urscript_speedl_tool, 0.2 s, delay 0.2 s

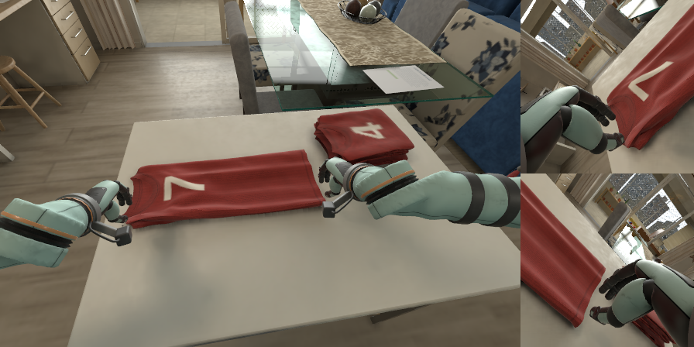R 162 422 316, -2 98 17, -15 -18 97, 22, tips 13 22 104, 18 56 105, 4 56 105. L -264 424 249, -3 99 17, 15 17 -97, 21, tips 13 -22 104, 18 -56 105, 4 -56 105. Base. Head -8 38. Camera 505, 2 77 64, 100 -3 0

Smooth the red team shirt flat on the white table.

speedl(in_tool([0.024, 0.014, 0.004, 0.04, 0.01, 0.00]), a=5) # right
rq_move(115) # right
set_thumb([0.000, -0.055, 0.000]) # right
set_index([0.000, 0.055, 0.000]) # right
set_middle([0.000, 0.055, 0.000]) # right
speedl(in_tool([0.009, -0.019, 0.005, -0.05, -0.01, 0.00]), a=5) # left
rq_move(115) # left
set_thumb([0.000, 0.055, 0.000]) # left
set_index([0.000, -0.060, 0.000]) # left
set_middle([0.000, -0.055, 0.000]) # left
set_base([0.000, 0.000, 0.00])
set_head([0.00, 0.00])
